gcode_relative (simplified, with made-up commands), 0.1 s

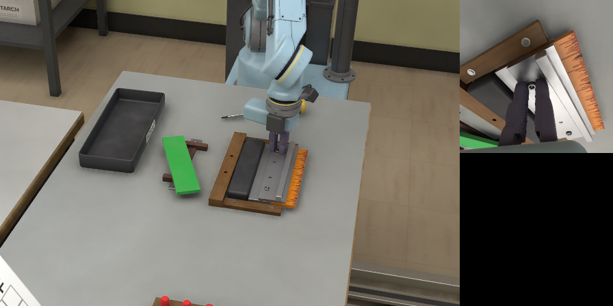R 527 108 31, 0 0 -100, 27 96 0, 9. Camera 1795 258 903, -80 -16 -57, -21 98 3

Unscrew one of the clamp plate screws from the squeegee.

G91 G1 X-1.1 Y-0.4 Z0.0 A0.0 B0.0 C12.3 S8.4
